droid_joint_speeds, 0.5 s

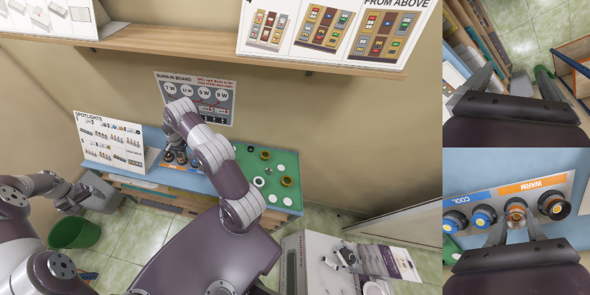R joints 4 52 14 78 0 36 52, 531 -219 75, -1 0 -100, 83 56 0, 42. L joints 5 45 16 77 0 42 -5, 536 229 129, 0 0 -100, 0 100 0, 94. Torso joints 749. Base. Head -42 53. Camera -1 -50 817, 45 -41 -80, -67 -74 0

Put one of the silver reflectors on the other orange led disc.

[-0.01, 0.02, 0.01, -0.01, 0.00, -0.02, 0.01, 0.62, 0.00, 0.00, 0.00, 0.00, 0.00, 0.00, 0.00, 0.00, 0.000, 0.000, 0.000, 0.000, 0.00, 0.00]
